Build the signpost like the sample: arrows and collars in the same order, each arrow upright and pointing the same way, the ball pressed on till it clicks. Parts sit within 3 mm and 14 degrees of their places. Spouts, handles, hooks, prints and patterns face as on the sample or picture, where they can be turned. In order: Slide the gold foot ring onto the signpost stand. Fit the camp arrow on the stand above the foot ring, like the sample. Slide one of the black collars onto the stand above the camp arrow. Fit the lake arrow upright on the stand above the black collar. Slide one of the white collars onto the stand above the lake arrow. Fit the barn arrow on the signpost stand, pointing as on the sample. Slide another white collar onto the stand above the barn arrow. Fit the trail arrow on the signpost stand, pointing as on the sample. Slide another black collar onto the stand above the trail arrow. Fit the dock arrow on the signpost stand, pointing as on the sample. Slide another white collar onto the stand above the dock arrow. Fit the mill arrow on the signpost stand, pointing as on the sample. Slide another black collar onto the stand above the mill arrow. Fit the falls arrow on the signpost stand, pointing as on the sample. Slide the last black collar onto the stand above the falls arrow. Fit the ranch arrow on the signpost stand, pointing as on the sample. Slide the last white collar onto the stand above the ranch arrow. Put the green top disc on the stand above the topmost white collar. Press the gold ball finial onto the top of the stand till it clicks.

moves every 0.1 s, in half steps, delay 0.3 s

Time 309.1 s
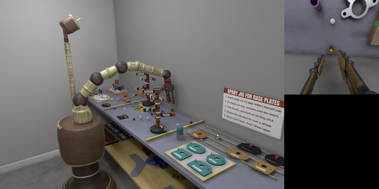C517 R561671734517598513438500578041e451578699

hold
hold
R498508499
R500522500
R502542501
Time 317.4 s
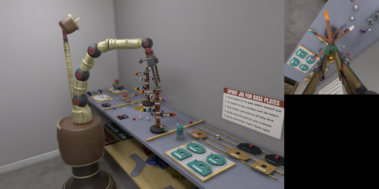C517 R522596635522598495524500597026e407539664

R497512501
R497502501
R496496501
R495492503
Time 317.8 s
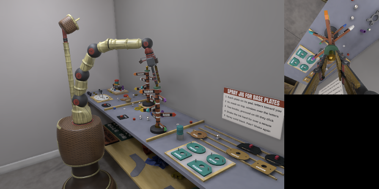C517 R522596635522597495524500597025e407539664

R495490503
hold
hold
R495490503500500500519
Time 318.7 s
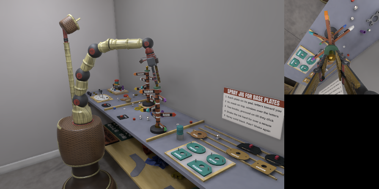C517 R522595635521598495524500597029e407539664

hold
hold
R493488502
R491474503
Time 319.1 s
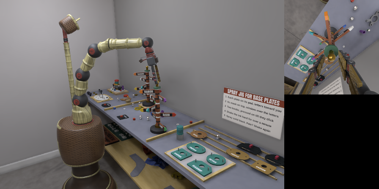C517 R522595635520598495524500597045e407539664

R477454505500500500540
R457434510500500500540
R434432517501500498540
R411450524501500498540
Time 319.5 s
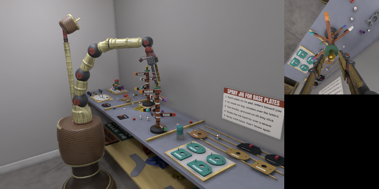C517 R521592635520598495524500597045e406538664

R406472525500500500540
R420482521499500502540
R443490516501500503540
R463494510501500503538
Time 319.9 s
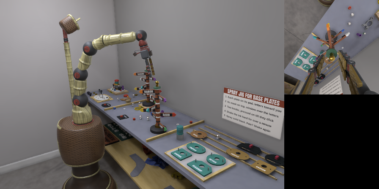C517 R506581639522598495524500597050e390533668

R480496504
hold
hold
hold
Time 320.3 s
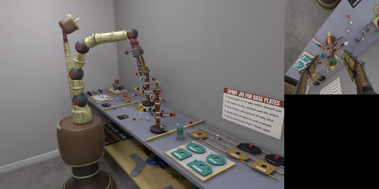C517 R496579641521598495524499597080e383531670

hold
hold
hold
hold
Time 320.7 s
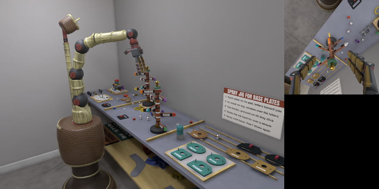C517 R495579642521598495524500597100e382531670

hold
hold
hold
hold
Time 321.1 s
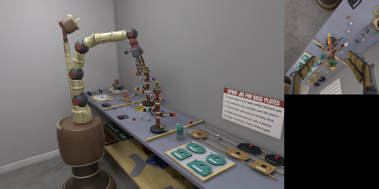C517 R495579642521598495524500597100e382531670

hold
hold
hold
hold
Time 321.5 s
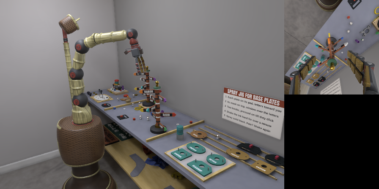C517 R495579642521598495524500597100e382531670

done
